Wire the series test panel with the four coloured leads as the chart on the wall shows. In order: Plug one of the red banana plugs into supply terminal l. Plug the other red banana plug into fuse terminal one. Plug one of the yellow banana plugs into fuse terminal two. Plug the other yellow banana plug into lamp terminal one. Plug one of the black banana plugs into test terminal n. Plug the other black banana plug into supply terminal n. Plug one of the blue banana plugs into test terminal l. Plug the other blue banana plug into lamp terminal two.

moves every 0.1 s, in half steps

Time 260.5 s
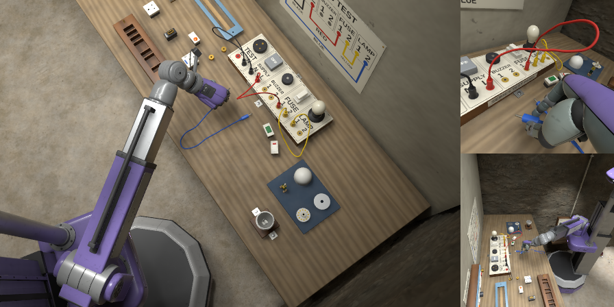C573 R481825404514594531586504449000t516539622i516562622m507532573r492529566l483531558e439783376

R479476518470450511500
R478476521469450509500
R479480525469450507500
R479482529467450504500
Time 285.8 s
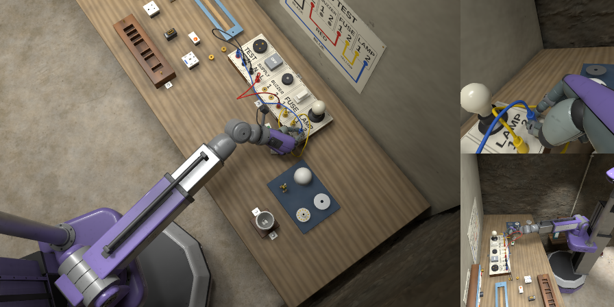C573 R542834372553564555570503429000t516542622i517562622m507533571r492529564l482530557e477804344

R500518500t504531482i505468487
R500520500
R502522499t502530482m500500499
R503518501
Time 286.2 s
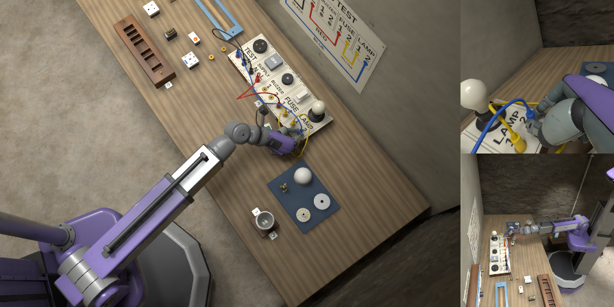C573 R542835372553564555570503429000t517542621i516562622m507532571r492529564l482530557e476806344

hold
hold
R502502499t500525486i504472489
R499492498t499511495i501488497
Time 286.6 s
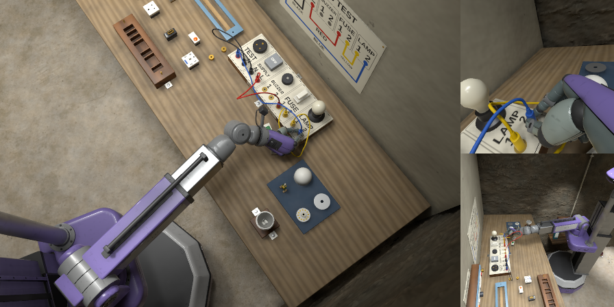C573 R542835371553564555570503429000t518542621i517563622m507533570r492529564l482530557e476806344

R499492498t500499500i499500500r500500501
Ri500501500r500499500
Rr500500499
Rt501500499i501500500r500500499
Rt501499499i500502500
Rt501496499i499504500
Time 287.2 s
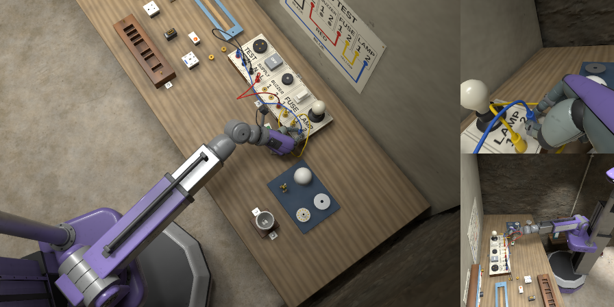C573 R542835372553564555570503429000t517540621i516565623m507533570r492528564l482530557e476805344

Rt501496500
R495492491t500495500m500500503r500500502l500500502
R487482483t498490501i500505500m500502506r500500503l500499505
R476468475t498487501i500508500m500502508r499502509l500501509
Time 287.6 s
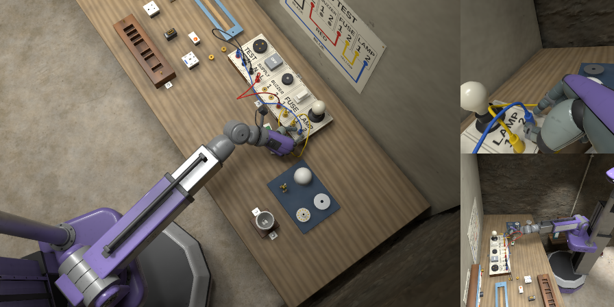C573 R541834371553564555570504429000t518535621i516569623m507533571r492528565l482530558e475804343

R465454470t498486501i500510500m499502511l500501506
R457440465t498487500i499511500r499501505
R449428461t499487500i500511500m500501504r500501503l500501502
R448422462t499491500i499507500m500501503r500501503l500501502
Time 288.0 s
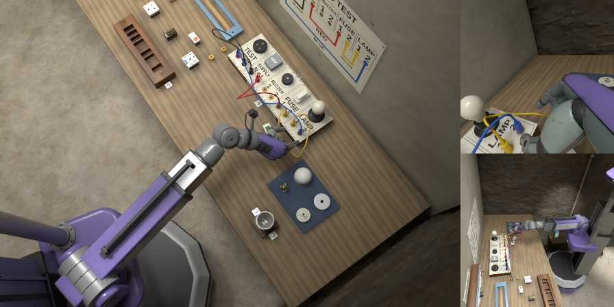C573 R534824365553564555570504429023t516520622i515580623m506535583r491530573l482531565e467795336

R451422465i500502500m500501503r500501503l500501502
R457428469i500499500r500501503l500501505
R462438473i500497500m500501503
R466446478
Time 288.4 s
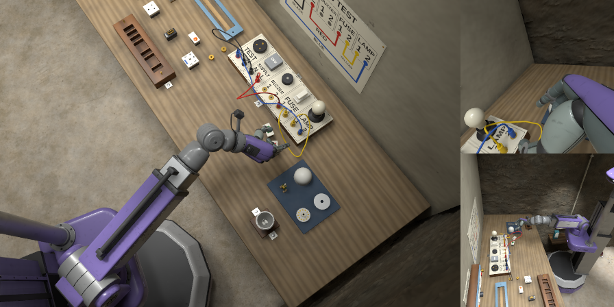C573 R523808358553564555570504429032t515513622i515584623m506536586r492531578l482532569e459784330

R474456482500500500500
R483470487
hold
hold
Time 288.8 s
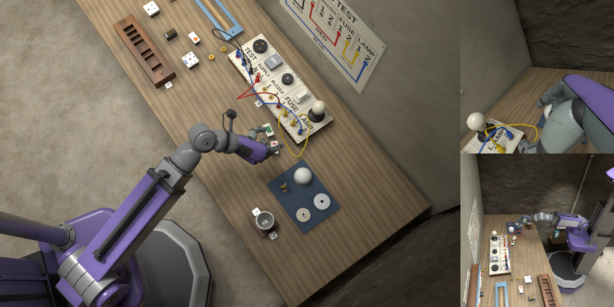C573 R519802356553565555570504429032t515512622i515582623m506536587r492532578l482532570e455779328

R499498498
hold
hold
hold
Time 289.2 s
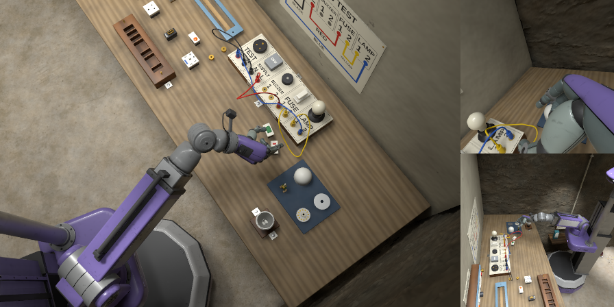C573 R519802356553565555570504429032t515512622i515582623m506536587r492532578l482532570e455779328

hold
hold
hold
